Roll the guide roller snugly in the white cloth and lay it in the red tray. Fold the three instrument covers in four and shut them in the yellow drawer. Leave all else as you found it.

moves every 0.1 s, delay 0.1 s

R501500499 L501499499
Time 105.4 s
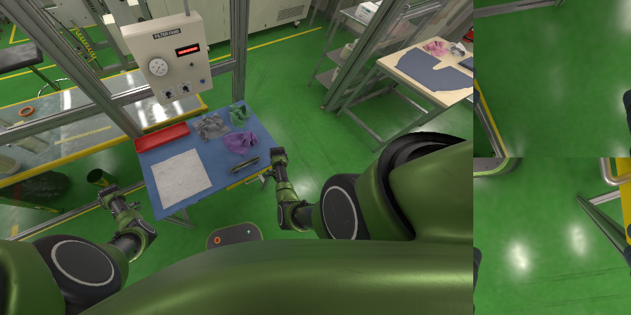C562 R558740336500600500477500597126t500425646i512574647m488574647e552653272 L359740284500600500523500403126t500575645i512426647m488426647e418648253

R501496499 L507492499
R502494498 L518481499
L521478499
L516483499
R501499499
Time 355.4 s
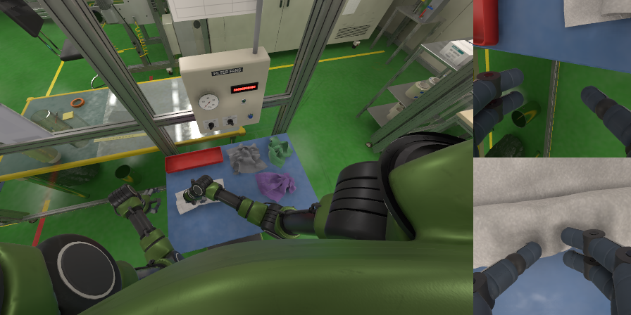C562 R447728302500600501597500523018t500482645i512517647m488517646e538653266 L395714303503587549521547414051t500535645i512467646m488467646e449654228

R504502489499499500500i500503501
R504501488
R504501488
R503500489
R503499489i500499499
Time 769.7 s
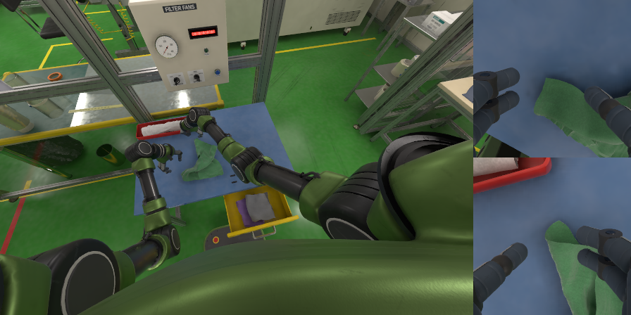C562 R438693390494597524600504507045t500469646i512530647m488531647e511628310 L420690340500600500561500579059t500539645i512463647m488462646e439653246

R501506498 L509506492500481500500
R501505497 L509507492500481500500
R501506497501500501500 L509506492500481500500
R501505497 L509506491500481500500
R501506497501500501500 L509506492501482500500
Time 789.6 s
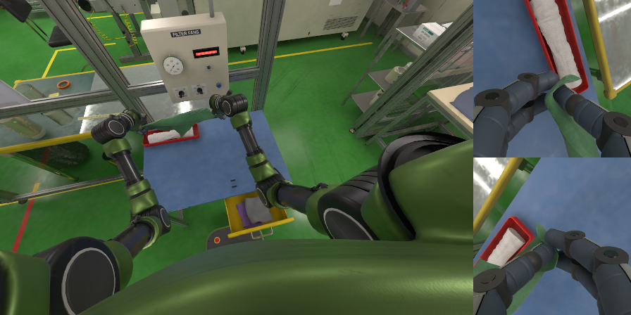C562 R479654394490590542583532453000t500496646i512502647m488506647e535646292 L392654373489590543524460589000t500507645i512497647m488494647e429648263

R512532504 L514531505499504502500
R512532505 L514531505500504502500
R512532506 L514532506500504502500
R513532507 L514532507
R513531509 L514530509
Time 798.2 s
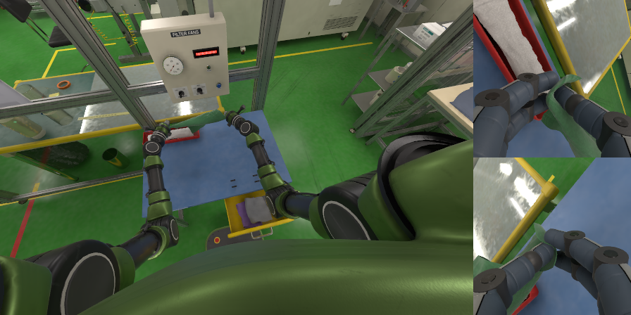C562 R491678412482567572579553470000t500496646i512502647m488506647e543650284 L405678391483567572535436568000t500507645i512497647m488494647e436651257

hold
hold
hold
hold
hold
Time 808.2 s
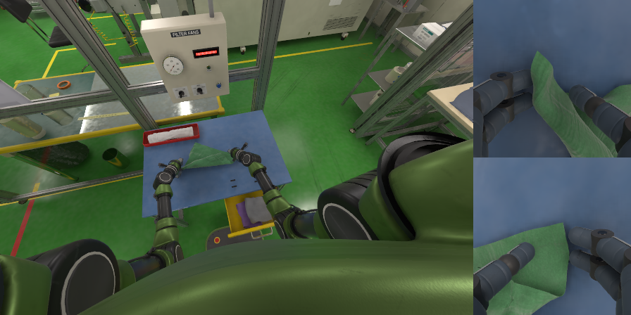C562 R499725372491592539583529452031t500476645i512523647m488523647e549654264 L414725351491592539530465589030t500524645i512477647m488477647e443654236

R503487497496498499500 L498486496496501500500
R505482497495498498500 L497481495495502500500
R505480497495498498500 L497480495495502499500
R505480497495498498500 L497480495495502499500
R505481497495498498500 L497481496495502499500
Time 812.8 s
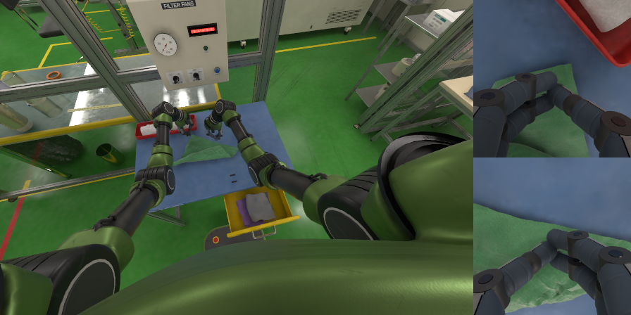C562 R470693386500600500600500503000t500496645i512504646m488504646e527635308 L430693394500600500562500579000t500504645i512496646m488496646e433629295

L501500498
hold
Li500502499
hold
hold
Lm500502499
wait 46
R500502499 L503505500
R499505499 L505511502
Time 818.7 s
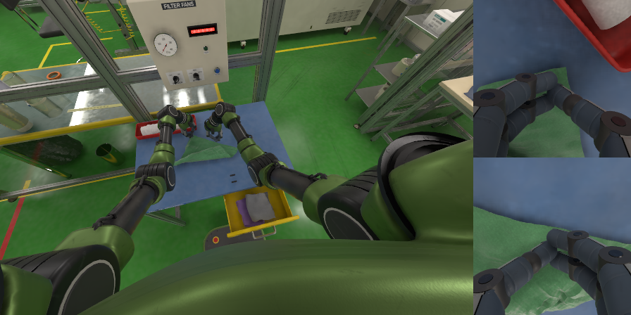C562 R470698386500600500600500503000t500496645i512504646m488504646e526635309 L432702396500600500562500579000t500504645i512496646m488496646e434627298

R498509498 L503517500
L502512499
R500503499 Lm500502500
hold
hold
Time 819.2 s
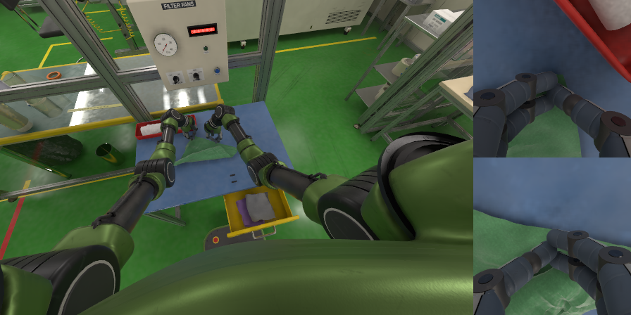C562 R469700385500600500600500503000t500496645i512504646m488504646e526635309 L433706396500600500562500579000t500504645i512496646m488496647e434625300

R500499499 Lt500491496i500507497m500507496
Lt500484491i500512494m500513493
Lt500482489i500515493m500515492
Li500514493
hold
L500499499t500485491
L500501499t500489494i500510495m500510495
L500502499t500495498i500504498m500505498
L501502498t500502501i500499500m500499500
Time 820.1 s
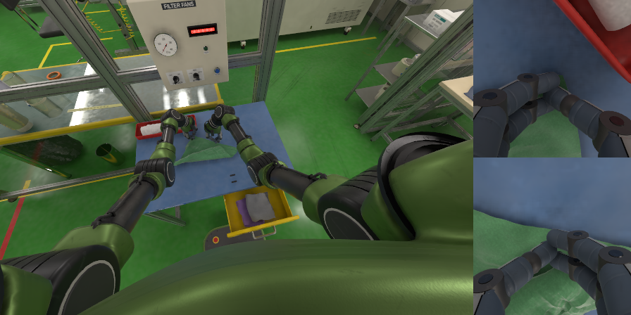C562 R469700386500600500600500503000t500496645i512504646m488504646e526635309 L433706396500600500562500579000t500502643i512497645m488498646e434624300

L501502498t500497498i500503498m500503498
L501503497t500488493i500510495m500510495
Lt500483490i500514493m500514493
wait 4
R497500499500499500500 L497502498
R493500499 L493502498
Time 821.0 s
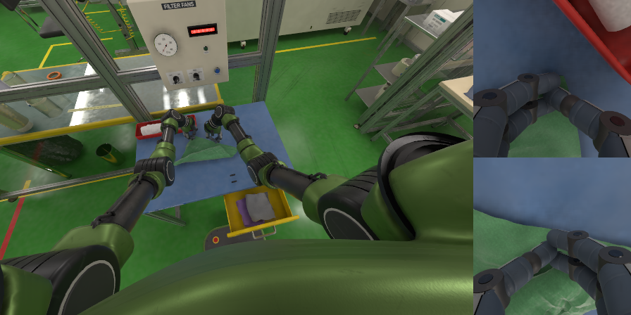C562 R469700386500600500600500503000t500496645i512504646m488504646e525635309 L433707397500600500562500579000t500501642i512499645m488499645e434624301

R490501499500498500500 L489502499500499500500
R489501499 L488502499
R489501498500498500500 L487502498500498500500
R489500498 L487502498
R489500499500498501500 L487502498500498501500
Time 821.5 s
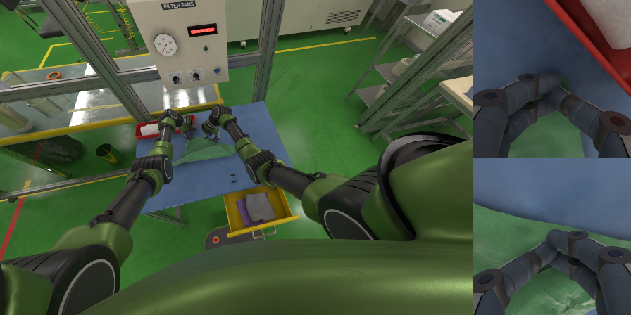C562 R465701386500600500600500505000t500496645i512504646m488504646e523633311 L428707397500600500561500579000t500501642i512499644m488499644e431622302

R490501499 L489502498
R493501499 L492502497
R496500499
hold
hold
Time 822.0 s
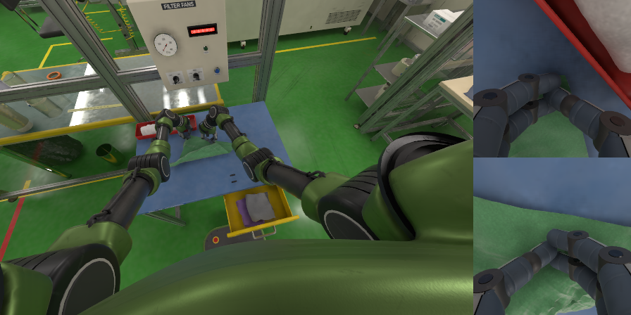C562 R461701385499600500600501507000t500496645i512504646m488504646e521631312 L425707397500600500560500580000t500501642i512499644m488500644e430621303

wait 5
L500503497
hold
hold
hold
hold
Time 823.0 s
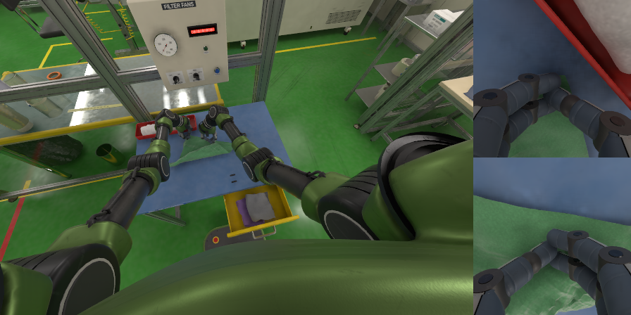C562 R461701386499600500600501507000t500496645i512504646m488504646e521631312 L425707398500600500560500580000t500501642i512499644m488500644e430620303

hold
hold
hold
hold
L500502497
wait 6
L500503497
hold
hold
hold
L500502497
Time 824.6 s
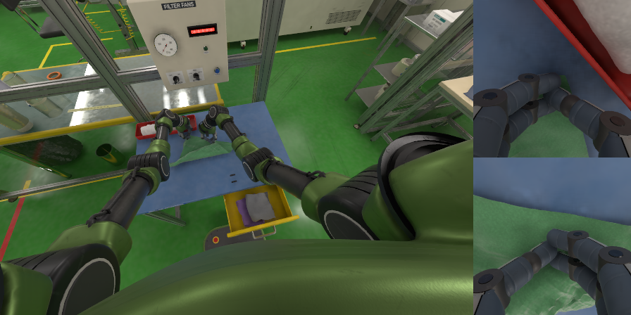C562 R461701386499600500600501507000t500496645i512504646m488504646e521631312 L425707398500600500560500580000t500501642i512499644m488500644e430620304

hold
hold
R500501501
R499503504500500499500
R498505506 L500503497
R498506507
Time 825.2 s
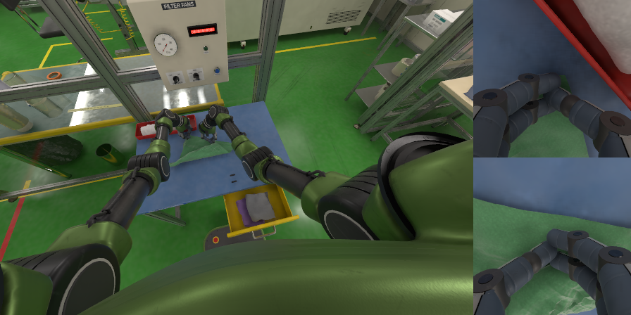C562 R461702387500600500600500507000t500496645i512504646m488504646e520629314 L425707398500600500560500580000t500501642i512499644m488500644e430620303

R499508505
R500509502
R502508496 L500502497
R503505490501499500500
R504503483
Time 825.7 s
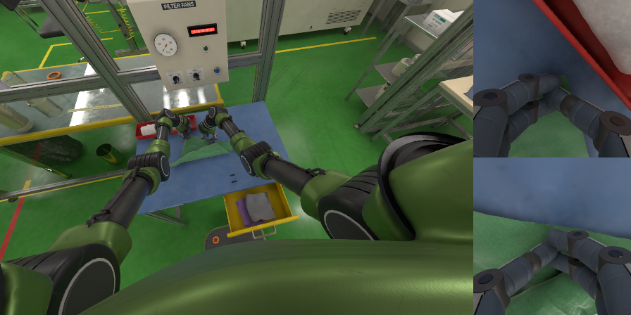C562 R461705387500600500600500507000t500496645i512504646m488504646e520628315 L425707398500600500560500580000t500501642i512499644m488500644e430620303

R505501479t500503499i500497499m500497499
R506500477500499500500t500510495i500491496m500491496
R506500476500498500500t500517490i500486493m500486493
R506500477t500518489i500485492m500485492
R506500476
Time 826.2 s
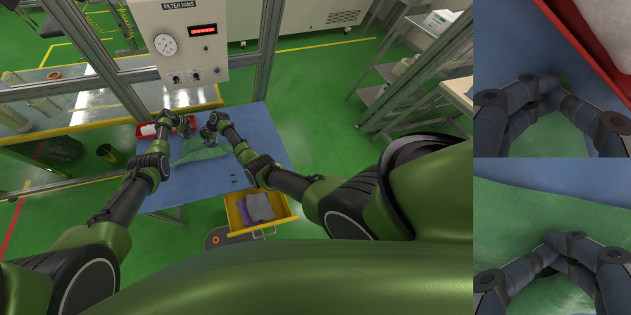C562 R463706378500600501600500509000t500498643i512502645m488502646e524637305 L425707398500600500560500580000t500501642i512499644m488500644e430620303

R506499477499499500500t500516491 L500503496
R506499476499498500500
R506499477
R506500477500498500500
R506500477
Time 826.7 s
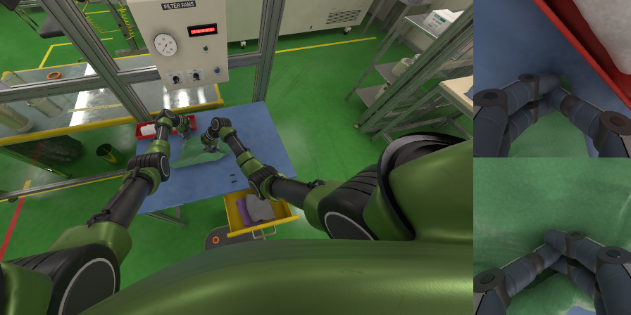C562 R465706369500600500599500511000t500499643i512502645m488502645e528643297 L425707398500600500560500580000t500501642i512499644m488500644e430621303

R505500477500498500500
R505500477
R505500477500498500500
R506500476 L500503497
R506499477500498500500
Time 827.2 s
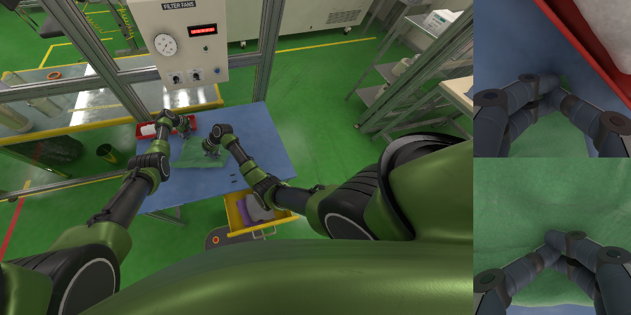C562 R467706359500600500599500513000t500499643i512502645m488502645e532647289 L425707398500600500560500580000t500501642i512499644m488500644e430620303

R506499477
R506500477
R504500482500499500500
hold
R501500496
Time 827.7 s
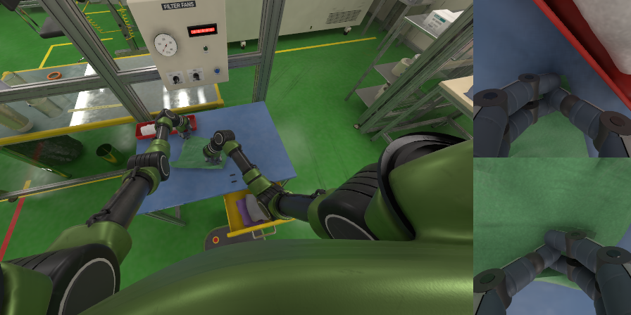C562 R469706352500600501599500515000t500499643i512502645m488502645e535650282 L425707398500600500560500580000t500501642i512499644m488500644e430620304

hold
hold
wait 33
R502500494
R503500489500499500500
R504500484
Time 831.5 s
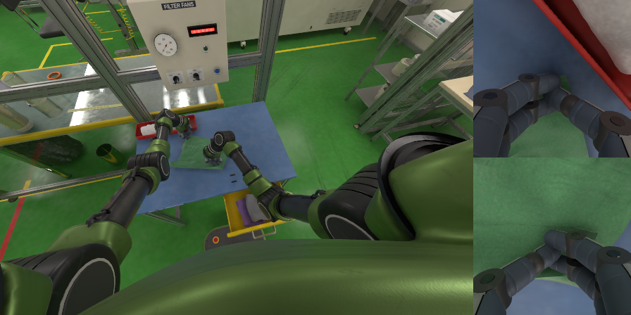C562 R470706350500600500599500515000t500499643i512502645m488502645e536650281 L425707398500600500560500580000t500501642i512499644m488500644e430620304

R504499484
R505500483499499500500
R505500484
R505500483499498500500
R504500484
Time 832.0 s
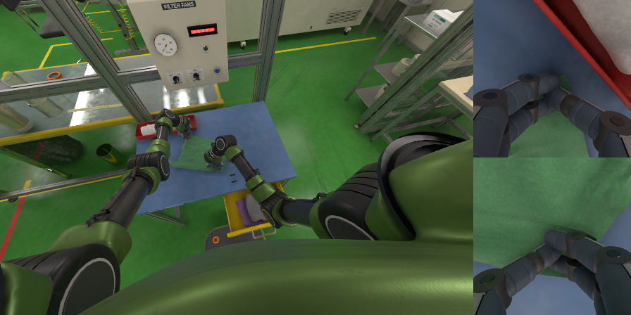C562 R472706343500600500599500517000t500499643i512502645m488502645e539652276 L425707398500600500560500580000t500501642i512499644m488500644e430620304

R504500484
R505500484500499500500
hold
R502500493
hold
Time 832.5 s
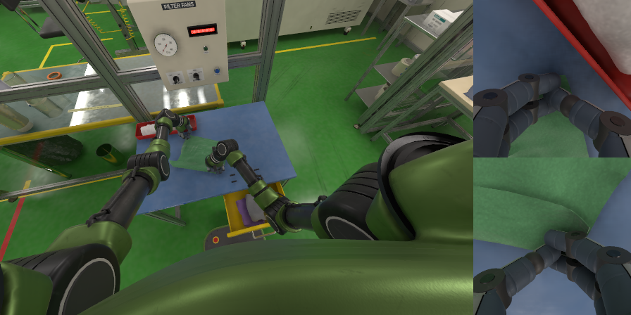C562 R473706338500600500598500519000t500499643i512502645m488502645e542653272 L425707398500600500560500580000t500501642i512499644m488500644e430620304

hold
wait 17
R501491500500501500500
R502483501500502500500
R503477504500504500500
R503477506500505500500
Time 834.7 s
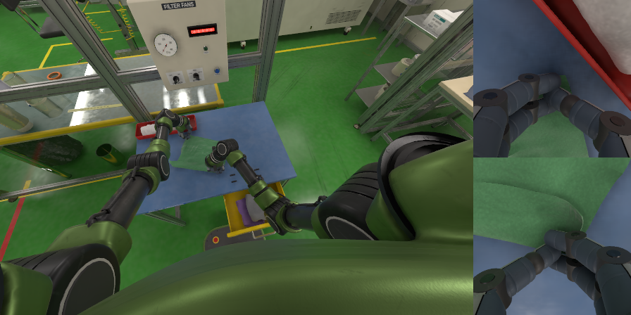C562 R473703338500600500598500517000t500499643i512502645m488502645e542653272 L425707398500600500560500580000t500501642i512499644m488500644e430620304

R504480511500507500500
R504483516500509500500
R505487521500511500500
R505489523500512500500
R505491524500513500500t500511494i500490495m500490495
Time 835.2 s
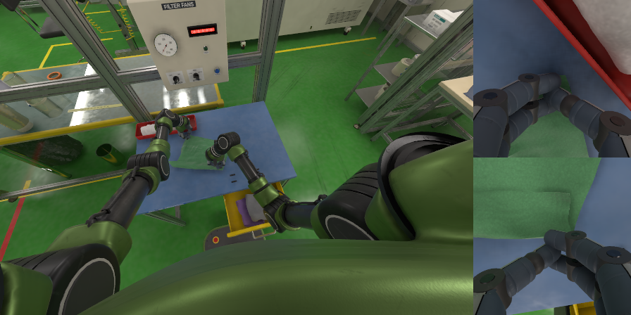C562 R475695345500600500600500504000t500499643i512502645m488502645e541652275 L425707398500600500560500580000t500501642i512499644m488500644e430620304

R505491525500513499500t500505497i500495497m500495497
R505491525500512499500t500499500i500499500m500499500
R505491523500511500500t500498501i500501501m500501501
R504493517501508500500m500501500
hold
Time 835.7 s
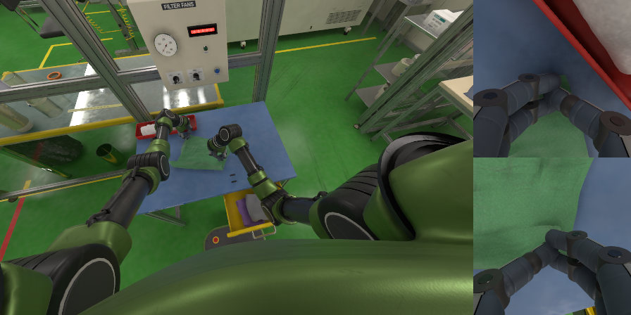C562 R477692354500600499599500488000t500496644i512503646m488503646e539651280 L425707398500600500560500580000t500501642i512499644m488500644e430620304

hold
hold
hold
R495501504 L498493495
R490503510 L497484493499499499500
R486504514500501500500 L494477489499500499500
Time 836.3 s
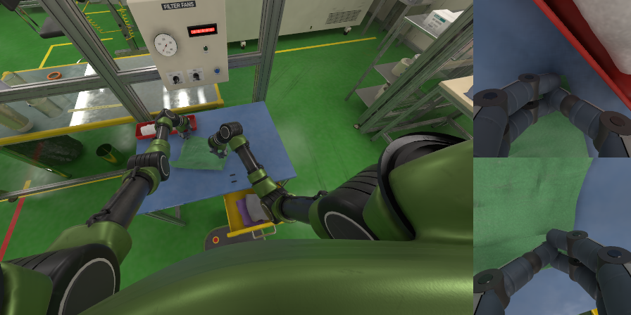C562 R477691356500600500599500486000t500496644i512504647m488504646e538650281 L424706397500600500560500580000t500501642i512499645m488499645e430623302

R485504514 L492476487499502500500
R485504514i500500499 L489480482500505500500
R484505514t500499500 L487483480500507500500
R484505515501501500500 L485486477500509500500t500487493i500510495m500510495
R483506515 L484488476500510500500t500494497i500505498m500505498
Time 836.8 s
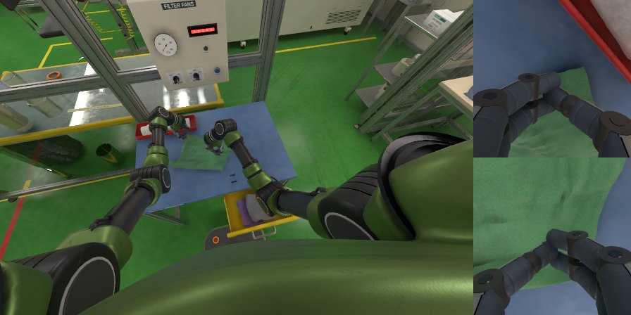C562 R470694363500600500599500485000t500496644i512504646m488504646e533647288 L420698391500600500564500577000t500501642i512499645m488499645e429630293

R484506515500502501500 L484489475500510500500t500500501i500499500m500500501
R484506515500502501500 L483490475500510500500t500503501i500498501m500498501
R484506514 L483491474499510500500i500498500m500498500
R485506513 L484492474499510500500t500502500i500499500
R487508511501501500500 L485494473499511500500m500499500
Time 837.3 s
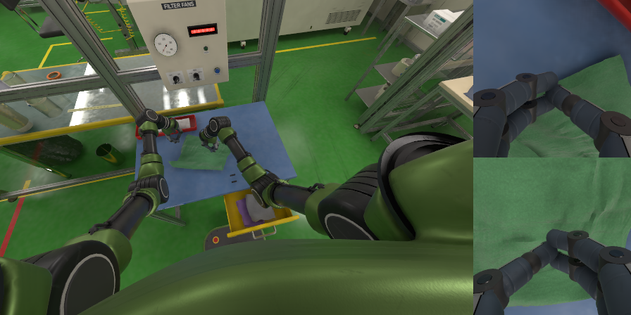C562 R463696369500600500598500483000t500496644i512504646m488504646e528644294 L413694381500600500574500567000t500503643i512496646m488497646e427635286

R490509509 L486496473500513500500
R492510508 L488499472500514500500
R494511506500501500500 L489500471500515500500
R495512505 L490502470499515500500m500499500
R496512504 L489503470500516500500t500502500
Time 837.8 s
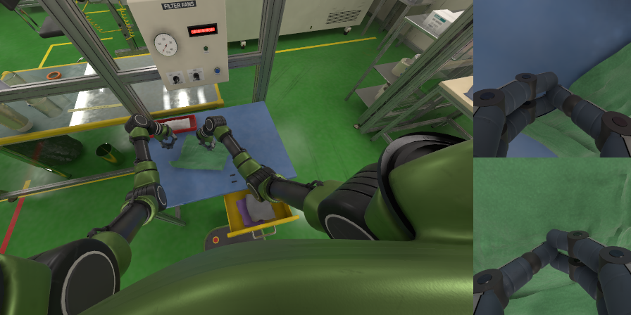C562 R459701373500600500598500481000t500496644i512504646m488504646e525641298 L408693370500600500586500551000t500503643i512496645m488497646e425639279

R496512504500501500500 L489503470500516500500i500499500
R496511504 L490503472500515500500
R497507503 L493502480499511500500i500498501
R499504501 Lm500498501
Rt500507497i500495498m500494498 L500499496
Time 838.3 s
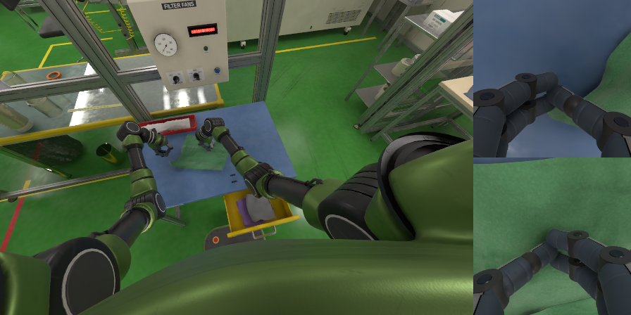C562 R457705375501600500598499480000t500496644i512504646m488504646e523639301 L403694359500600500594500533000t500504643i512496645m488497645e424642275

Rt500514492i500489494m500488494
Rt500517490i500486493m500486493
Rm500486493
R501500499 Li500500499
R501502499t500514492i500487494 Li500501500
R501503499t500515492
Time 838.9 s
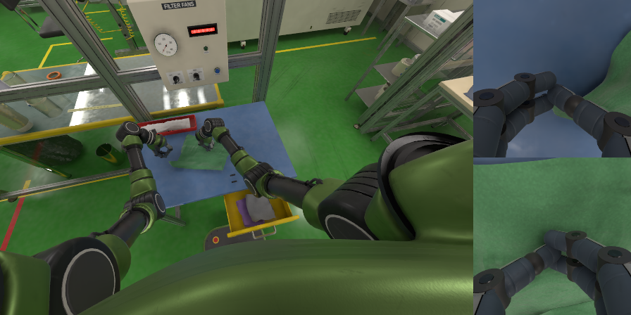C562 R457706375501600500598499480000t500499642i512502645m488501645e523639301 L403694359500600499595500532000t500505643i512495646m488495646e424641275

R501504499 Lm500501500
R501504499m500487493 Lt500500501
R501504499
hold
Lt500499500
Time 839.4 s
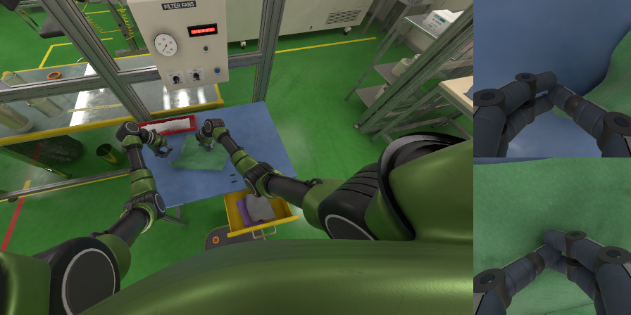C562 R457707376500600500598500480000t500500642i512501645m488501645e523639301 L403694359500600499595500532000t500505644i512495646m488496646e424641276

hold
Li500501499
hold
Li500502499
L501501500500501500500t500499500
L504506501501505500500m500501499
L507512502501509500500
L510517503501512500500
R501503499 L511519503500513500500t500499500m500502500
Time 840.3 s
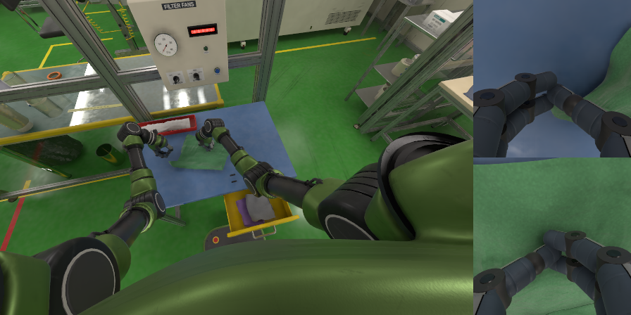C562 R457707376500600500598500480000t500500642i512501645m488501645e523639301 L404697359500600500596500526000t500504644i512496646m488495646e424641277

L511519502500512500500
L509517501500510500500
L506515500500507500500m500502499
R501502498 L504513498500505500500
L503509494
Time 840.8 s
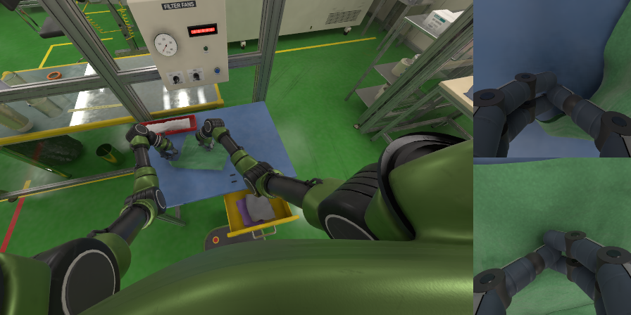C562 R457707376500600500598500480000t500500642i512501645m488501645e523639301 L408704360500600500599500512000t500504644i512495646m488496647e424640279

L503505488
L503501484
R501503498 L504500482
L504500482t500495498i500504498m500504498
L504500482t500488494i500510495m500510495
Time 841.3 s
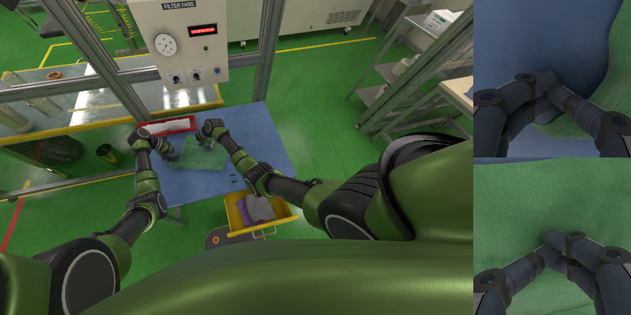C562 R457707375500600500598500480000t500500642i512501645m488501645e523639301 L409706355500600500599500510000t500504644i512495646m488496646e426643274

L503499483t500482489i500516492m500516492
L503500482t500483490i500515493
L503499483
L504500482
L504499483m500513493
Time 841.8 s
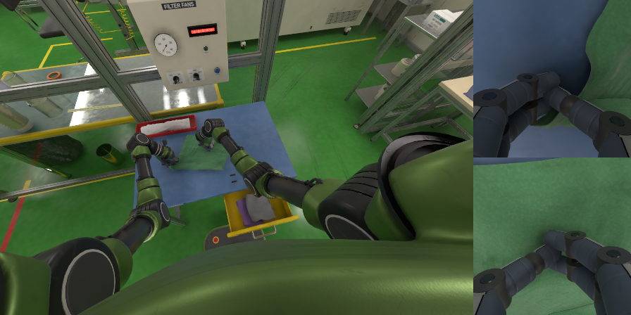C562 R457707376500600500598500480000t500500642i512501645m488501645e523639301 L410706347500600500599500510000t500501642i512498645m488498645e429646267

L504500482
L503499482
L502499482
L502499483
L502499483t500485492
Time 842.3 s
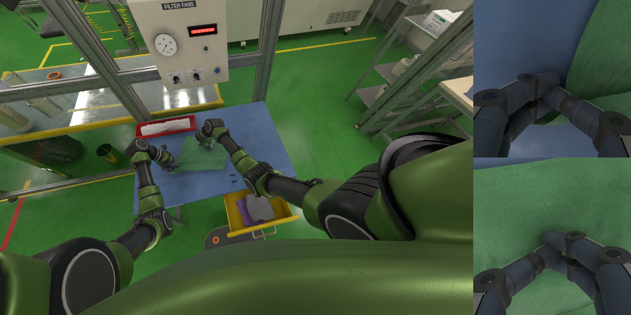C562 R457707376500600500598500480000t500500642i512501645m488501645e523639301 L411706341500600500599500510000t500501642i512498645m488498645e431649260

L502499488
hold
hold
hold
hold
hold
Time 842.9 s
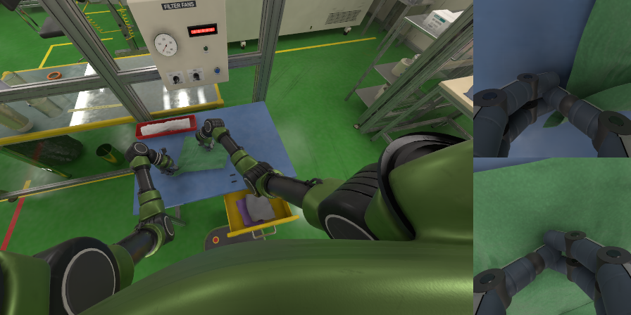C562 R457707376500600500598500480000t500500642i512501645m488501645e523639301 L412706337500600500599500510000t500500643i512498645m488498645e432650258

L500500500
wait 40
L502496501
L504492501501501501500
L508492502
L511495501
L513498500500500500500
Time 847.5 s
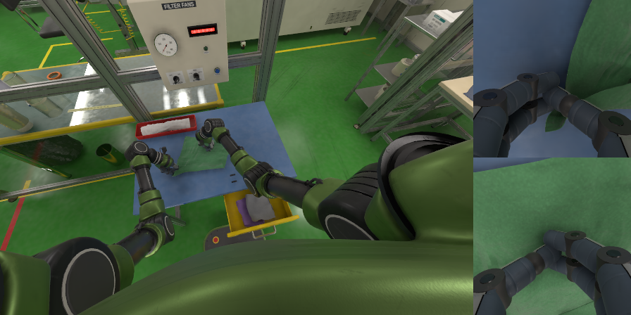C562 R457707376500600500598500480000t500500642i512501645m488501645e523639301 L413704338499600501600501509000t500500643i512498645m488498645e433650258

L513500500
L513500499
L511501497
L509501493
L507502490
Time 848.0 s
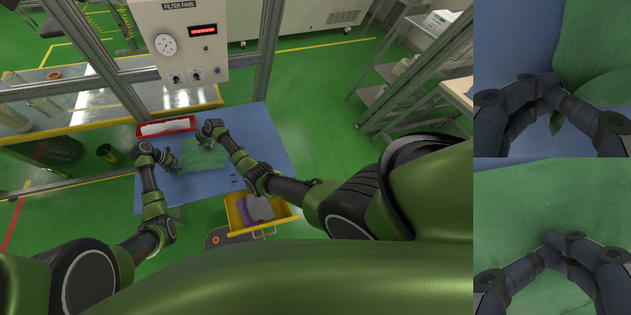C562 R457707376500600500598500480000t500500642i512501645m488501645e522639301 L418704338499600501600501509000t500500643i512498645m488498645e435651256

L505502488
L504503487
L502502487
L501501486
L500500486
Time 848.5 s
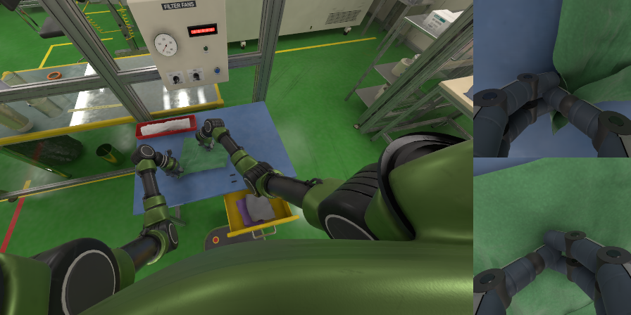C562 R457707376500600500598500480000t500500642i512501645m488501645e522639301 L419706333499600501600500509000t500500643i512498645m488498645e436652251

L499500486
L499500486
L499501487
L500500491
hold
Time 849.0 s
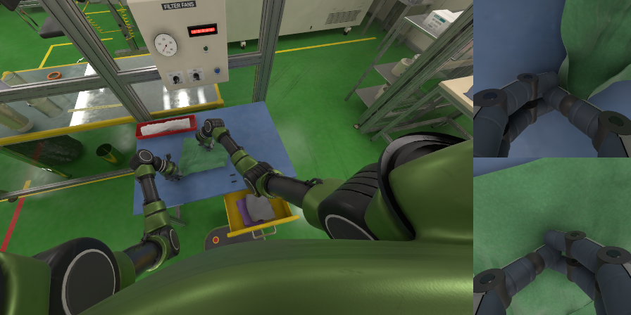C562 R457707376500600500598500480000t500500642i512501645m488501645e522639301 L419706328500600501600500509000t500500643i512498645m488498645e438653247

hold
hold
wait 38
L500493499500498500500
L500487499500497500500
L500482499499495500500
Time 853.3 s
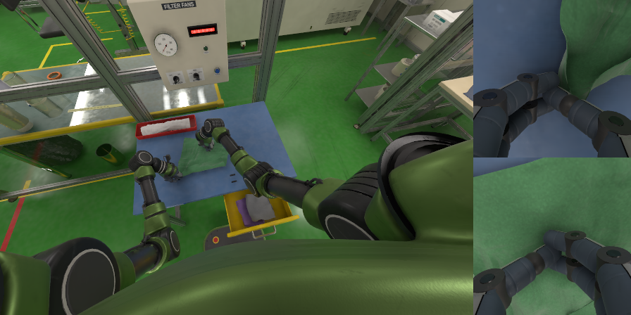C562 R457707376500600500598500480000t500500642i512501645m488501645e522639301 L419704327500600501599500511000t500500643i512498645m488498645e438653246

L501481500499495499500
L502483502499493499500
L504485505500491500500
L506489507500488500500
L508492509500486500500
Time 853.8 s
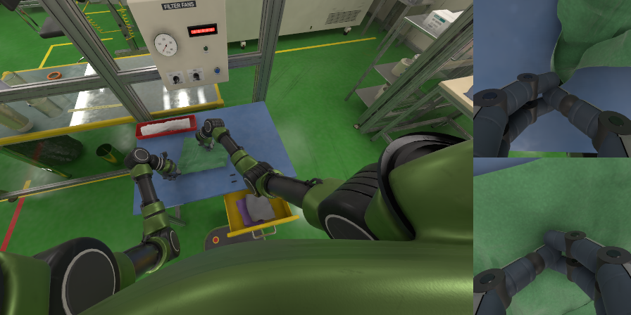C562 R457707376500600500598500480000t500500642i512501645m488501645e523639301 L420698328500600500598500522000t500500643i512498645m488498645e438653246

L509495511500484500500
L510496512500484500500
L507497509501488500500
hold
hold
